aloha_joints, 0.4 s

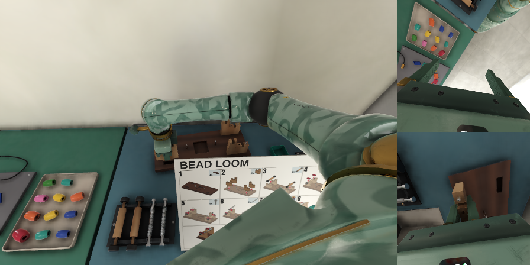R joints 63 26 -80 88 95 -102 24, 460 -116 67, -1 1 -100, 93 -37 -1, 16. L joints 99 71 -84 126 145 -125 1, 342 310 310, -7 0 -100, -99 16 7, 110. Torso joints 424. Base. Head -31 50. Camera 105 -39 611, 55 -32 -77, -51 -86 0
[1.721, 1.241, -1.459, 2.197, 2.528, -2.181, 0.013, 1.00, 1.103, 0.454, -1.402, 1.530, 1.662, -1.780, 0.416, 0.14, 0.424, 0.000, 0.000, 0.000, -0.535, 0.881]

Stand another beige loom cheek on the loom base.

[1.721, 1.241, -1.459, 2.198, 2.528, -2.181, 0.013, 1.00, 1.079, 0.447, -1.404, 1.507, 1.625, -1.750, 0.391, 0.00, 0.425, 0.000, 0.000, 0.000, -0.537, 0.879]
